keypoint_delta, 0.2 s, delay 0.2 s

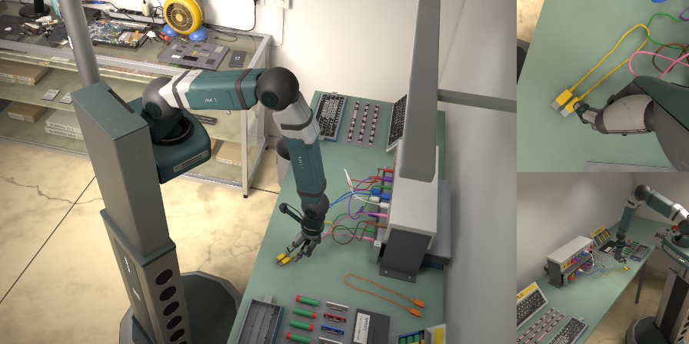R 123 1203 875, -42 80 -43, 56 60 57, 0, tips 55 49 114, 20 46 119, 5 40 64. Base. Camera 1255, 0 69 72, 100 0 0

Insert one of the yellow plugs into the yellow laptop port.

R490520538500499498500499499t500500500i500500500m500500500 B500500500
